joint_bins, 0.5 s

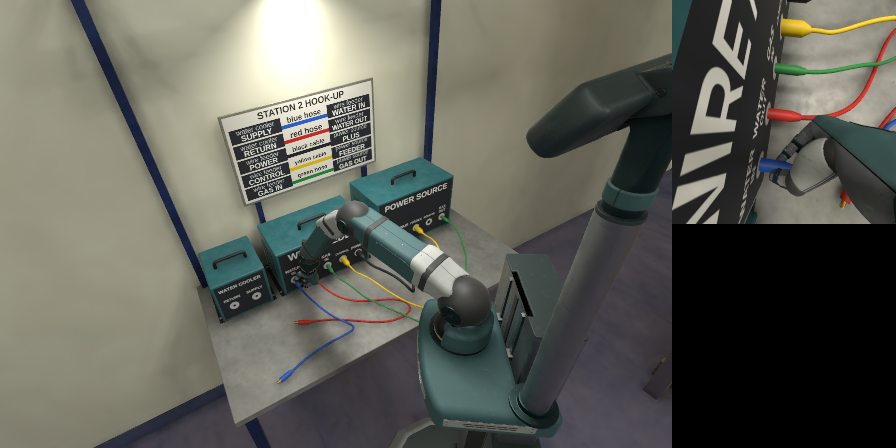R joints 38 70 73 18 141, 599 -412 930, 78 -13 -61, -62 -15 -77, 3, tips 14 35 123, 15 61 126, 6 45 63. Torso joints 840. Base. Camera 207 579 1977, 16 -79 -59, -99 -13 -10

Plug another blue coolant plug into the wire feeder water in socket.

128 128 128 128 128 0 128 128 128 128 128 128 128 128 128 128 128 128 128
